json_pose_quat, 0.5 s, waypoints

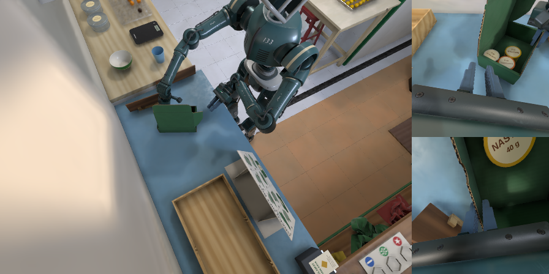R 624 -136 52, 5 -6 -100, 56 83 -2, 10. L 436 65 162, 86 6 -51, -7 -97 -25, 19. Base. Camera 770 525 1129, -20 -31 -93, -83 55 0
{"right": {"position": [0.624, -0.136, 0.052], "rotation": [0.033, 0.291, 0.956, -0.019], "gripper": 0.010}, "left": {"position": [0.436, 0.065, 0.162], "rotation": [0.090, -0.863, 0.093, -0.489], "gripper": 0.019}, "base": [0.000, 0.000, 0.000]}

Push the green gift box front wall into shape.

{"right": {"position": [0.623, -0.136, 0.053], "rotation": [0.034, 0.295, 0.955, -0.020], "gripper": 0.000}, "left": {"position": [0.412, 0.082, 0.157], "rotation": [-0.005, -0.916, 0.022, -0.400], "gripper": 0.016}}
